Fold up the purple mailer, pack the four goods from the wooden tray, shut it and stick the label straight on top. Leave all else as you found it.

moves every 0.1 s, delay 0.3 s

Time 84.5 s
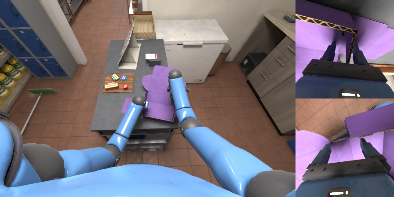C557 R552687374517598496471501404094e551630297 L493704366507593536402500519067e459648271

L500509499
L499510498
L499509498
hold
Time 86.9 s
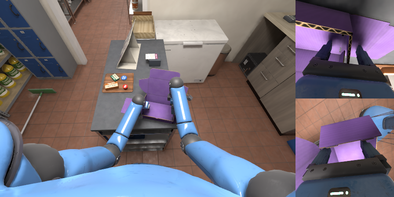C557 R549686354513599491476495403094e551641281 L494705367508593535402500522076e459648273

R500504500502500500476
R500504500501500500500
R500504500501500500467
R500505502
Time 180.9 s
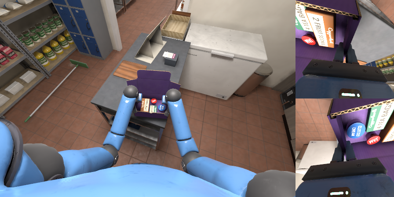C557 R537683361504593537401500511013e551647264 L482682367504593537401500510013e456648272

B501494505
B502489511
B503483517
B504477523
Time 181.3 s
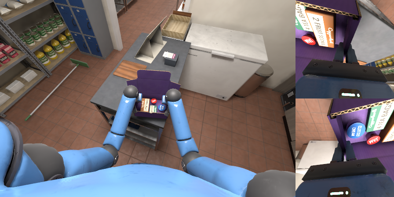C557 R538683361504593537401500511013e552647264 L483682367504593537401500510013e458648272

B505471529
B506466534
B507461539
B508457544
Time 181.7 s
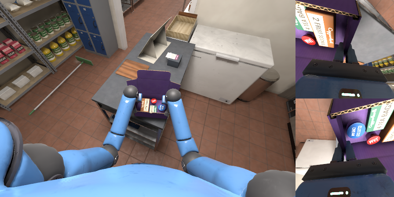C557 R538683361504593537401500511013e552647264 L483682367504593537401500510013e457648272

B509453548
B510449552
B511445556
B512441559
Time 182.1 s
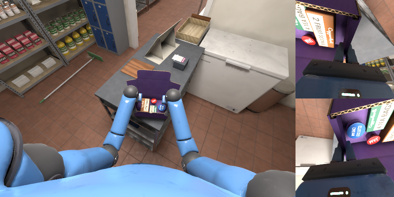C557 R538683362504593537401500511013e552647264 L483682367504593537401500510013e457648272

B513438562
B513436565
B514435567
B514433568
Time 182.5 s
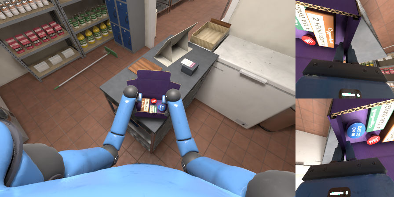C557 R538683362504593537401500511013e552647264 L483682367504593537401500510013e457648272

B515432569
B515431570
B515431570
B514431569
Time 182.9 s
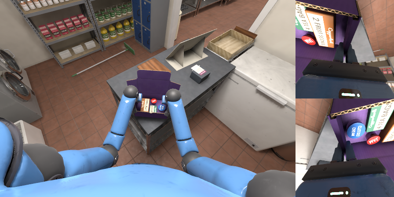C557 R538683362504593537401500511013e552648264 L483682367504593537401500510013e457648272

B514432569
B514434568
B514435566
L499500501 B513437563
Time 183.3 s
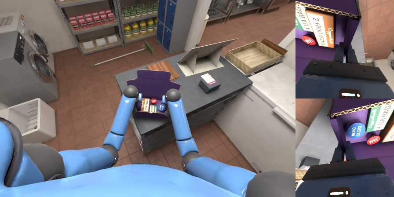C557 R537683362504593537401500511013e551647264 L482682367504593537401500510013e456648272

B513440561
B512444558
B510447554
B509451550
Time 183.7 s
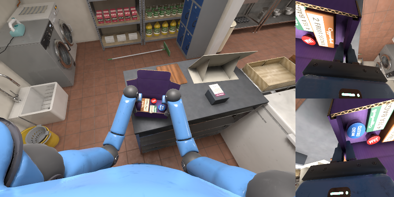C557 R537683362504593537401500511013e551647264 L482682367504593537401500511013e456648272

B509455546
B508459541
B506464536
B505469531
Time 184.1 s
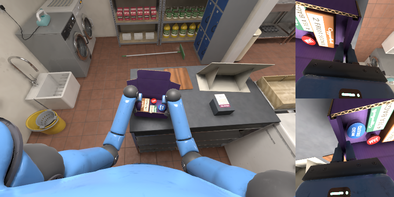C557 R537683362504593537401500511013e551647264 L482682367504593537401500511013e456648272

B504475526
B504480520
B503486514
B501492509
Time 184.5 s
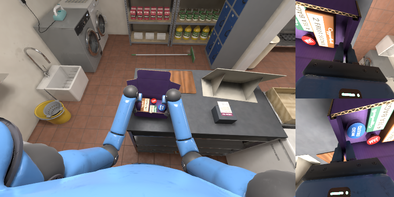C557 R537683361504593537401500511013e551647264 L482682367504593537401500511013e456648272

hold
hold
R499499499 L499500499
R500505499 L500505499
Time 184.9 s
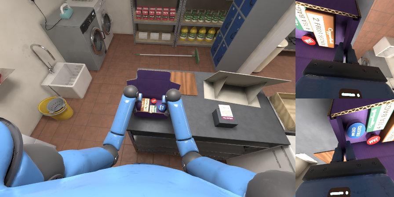C557 R537683361504593537401500511013e551647263 L482683367504593537401500511013e456648271

R500512500 L500512499
R501520500 L501519500
R501524500 L500523500
R500519499 L500520499
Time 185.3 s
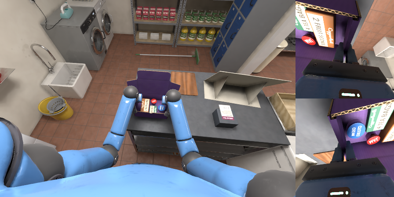C557 R538686361504593537401500511013e552648263 L483685367504593537401500511013e457648271

R499511499 L499513499
R499506499 L499507499
R500504499 L500504499
R500503499 L500503499
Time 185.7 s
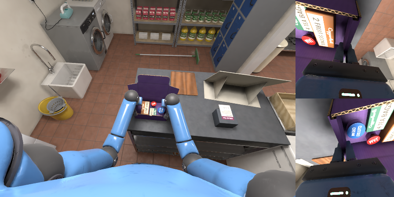C557 R538694361504593537401500511013e552648262 L483694367504593537401500511013e456649270

R500503500 L500503499
R500503500
hold
hold
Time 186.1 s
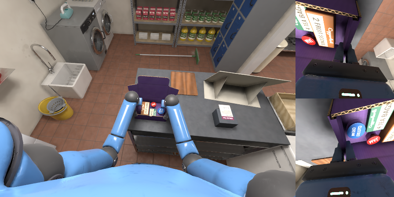C557 R537695362504593538401500511013e552648262 L483695368504593537401500511013e456649270

R500500501 L500500501
hold
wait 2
R500499500 L500499500
hold
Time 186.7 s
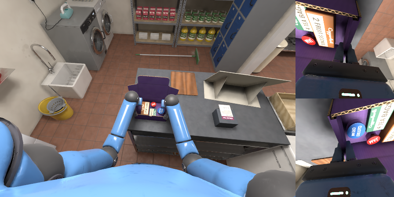C557 R537695362504593537401500511013e552648262 L483695368504593537401500511013e456649270

hold
hold
hold
R500500500500500500511 L500500500500500500511
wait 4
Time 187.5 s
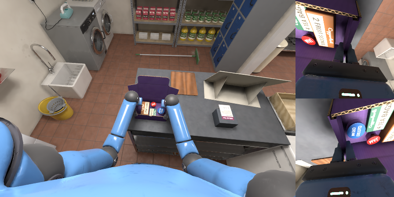C557 R537695362504593537401500511014e552648262 L483695368504593537401500511013e456649270

hold
R500497499 L500497499
R500492499 L500492498
R500483499 L500484498
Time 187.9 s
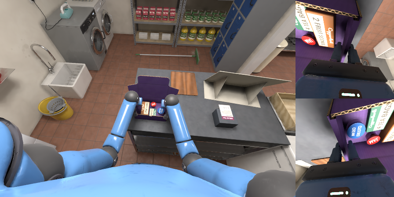C557 R537695362504593537401500511024e552648262 L483695368504593537401500511024e456649270

R500472499 L500473499
R503469495501497500500 L496468496501503500500
R509473488502492501500 L488472490502508498500
R514476484503484502512 L482476488503516497512
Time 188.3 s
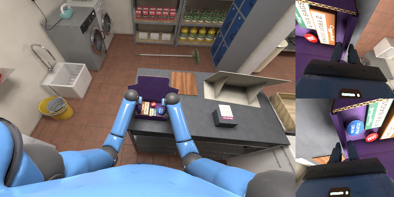C557 R537688362504593537401500511024e552648263 L483688367504593537401500511024e456649271

R516475486506475504500 L481476490505524495500
R517476494507470505500 L481476497506530494500
R518478504508469505500 L482477508506532494500
R518480514508469505500 L484481518506532494500
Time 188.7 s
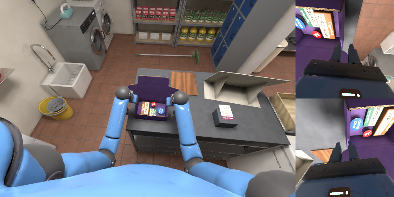C557 R543676356491590542401497486030e555649256 L476676363517590539406503534026e453650266

R518484521507468504500 L487484524506532494500
R517485524507468504500 L489485526506531494500
R516485523508469505500 L489485526507531494500
R516485520508469505500 L488485524507532494500
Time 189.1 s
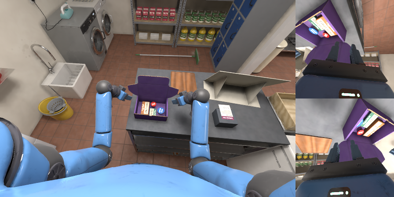C557 R551667361464584541419494441036e561648263 L469667369544584532434506575036e448647276

R516486518508468504500 L488485522507532494500
R512488514506476503500 L491488516505524495500
R506494507503489502500 L496495507502511498500
hold
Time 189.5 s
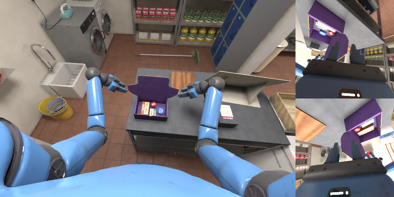C557 R558661370441576527457498410036e570640281 L464661380563576514477501597036e441638296

L500499498
hold
hold
hold
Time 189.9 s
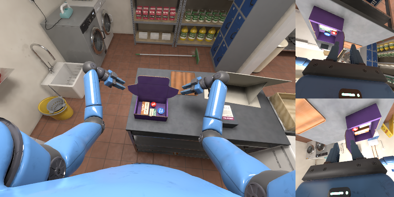C557 R559660371437574523466500406036e572637285 L463660382566575509487500599036e439635300

hold
hold
R500501501 L500500501
hold
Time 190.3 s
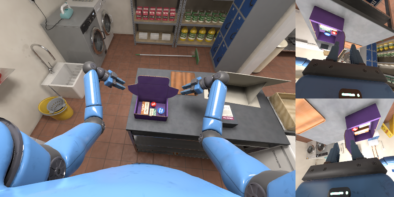C557 R559660372437574523465500406036e572637285 L463660382566575509486500599036e440635300

L500500500
hold
hold
R491507501499494498500 L509507500500506502500
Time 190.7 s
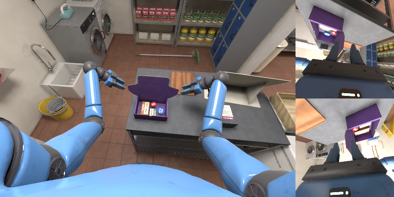C557 R559660372437574523465500406036e572637285 L463660382566575509486500599036e440635301

R483514501499488496500 L517515499500512503500
R481516502499486496500 L519517499500514503500
R484514502500487497500 L515515499500513503500
R489509501500491499500 L510510499500510502500
R495505500500495500464 L505504499500506500464
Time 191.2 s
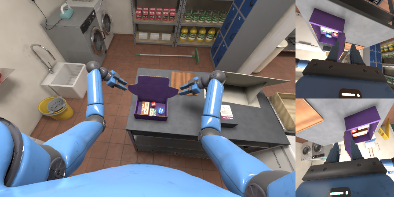C557 R554664372438577515477500403036e570635289 L468664382564577501498500600036e442633304

R499501499500497500500 L502501499
R500500499
hold
hold
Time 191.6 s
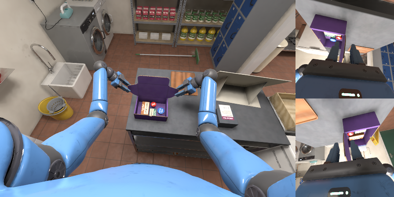C557 R550668373437578507489500401034e569633292 L472668381563578493511500599036e443631307

hold
hold
hold
R500500499500502500500 L500500499500498500500
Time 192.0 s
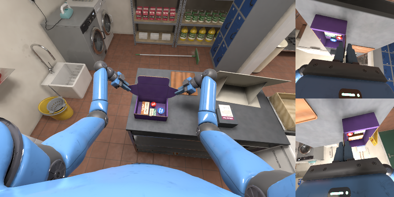C557 R550668373437578507489500401006e569633292 L472668382563578493511500599006e443631307

R499500494500512500500 L500500494500489501500
R497500489500522500500 L500500489500478501500
R495500485500528500500 L502500484500471500500
R493500484500531500500 L504500483500469500500
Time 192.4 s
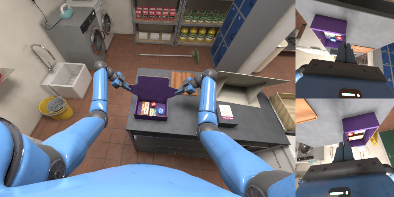C557 R550668373438578509486500401006e569635288 L472668381563578495507500600006e444634303

R490500485500533500500 L507500483500468500500
R487500487500534500500 L510500485501466499500
R485501489501534500500 L512501486501466499500
R484501490502534500500 L513501486502466499500
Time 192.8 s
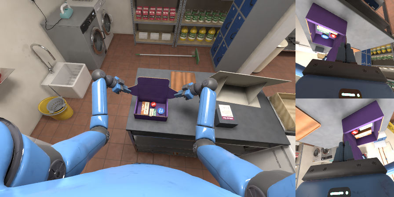C557 R549668367448578534445500417006e563646269 L472668375558578522464500593006e447645283

R484502491502534501500 L514502488502466499500
R484503493503534501500 L515503490502466499500
R484503494505532501500 L515503491504468498500
R484505495507529501500 L514504492506470498500
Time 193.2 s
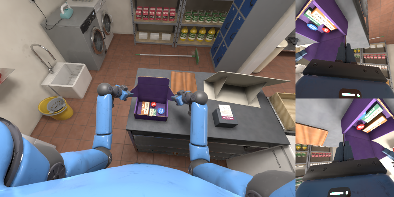C557 R543668362473577557410501455006e557650252 L476668369540577550422499563006e451650263

R485506495509525502500 L513506492508474497500
R488508494511521502500 L510507492511480496500
R492511493515514501500 L506510491515487496500
R495514491518507500500 L502513491519493497500
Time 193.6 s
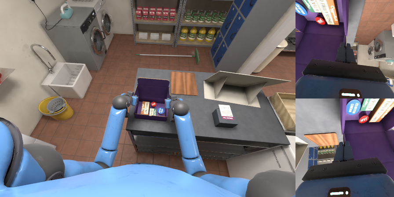C557 R536669359502571570400501501006e556651243 L482669365513572569402499520006e450651251

R498516490520502498500 L500515491521498497500
R500517491521499497500 L499516491521501498500
R500516493518497497500 L498515493518503499500
R500514496514496497500 L499513496515503500500
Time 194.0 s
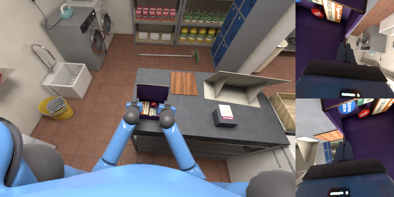C557 R534673355515551584402497519006e560651233 L484674361503551586400502502006e444650239

R501513497512497497500 L498511497513502500500
R501511497510497497500 L498509498511503501500
R501509498507497496500 L498507498508504502500
R501505499504498497500
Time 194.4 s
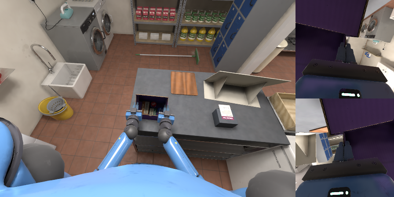C557 R534679352514527595401497515006e564650227 L483679358507527596400502507006e440649233

R501503500501499499500 L500501499
hold
hold
hold
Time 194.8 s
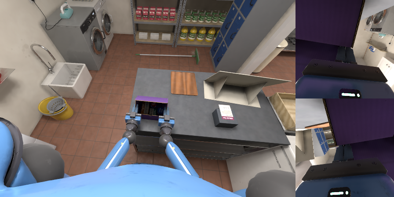C557 R534681351511517598401500511006e564650226 L483682357511518598401500511006e440649232

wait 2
L500499500
L500498500
hold
L500499500
hold
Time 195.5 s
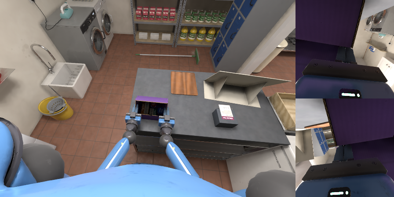C557 R534681351511517598401500511006e564650226 L483682357511518598401500511006e440649232

L500500500501500500514
hold
L500499500500500500500
R500501500
R500501500
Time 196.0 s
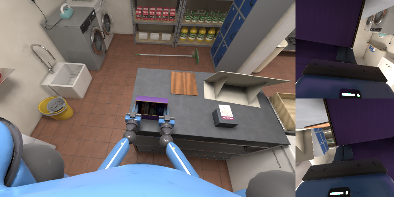C557 R534681351511517598401500511006e564650226 L483682357511517598401500511006e440649232

hold
L500500498
L499499490
L498496480
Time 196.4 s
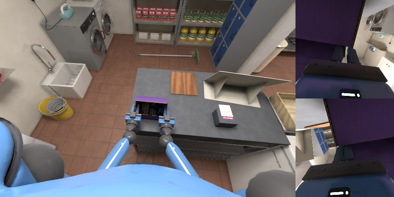C557 R534681351511517598401500511006e564650226 L483681357511517598401500511020e440649232

L496494470
L494493466500500501500
L486488474499496508500
L476483487498491517500
